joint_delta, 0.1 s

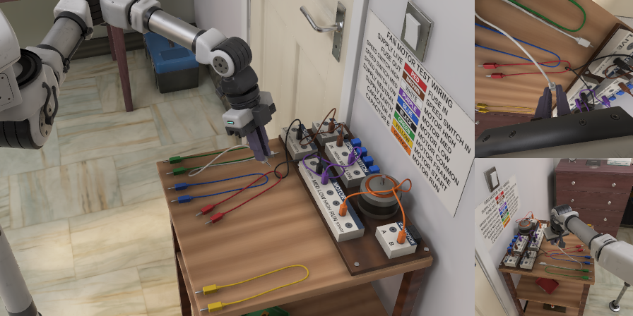R joints -49 97 91 120 83 63 3, 675 -158 914, 11 -36 -93, 96 29 0, 10. Torso joints 623. Base. Camera 80 -944 1802, 41 61 -68, 83 -56 -1

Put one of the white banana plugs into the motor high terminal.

R601524498418435597674490
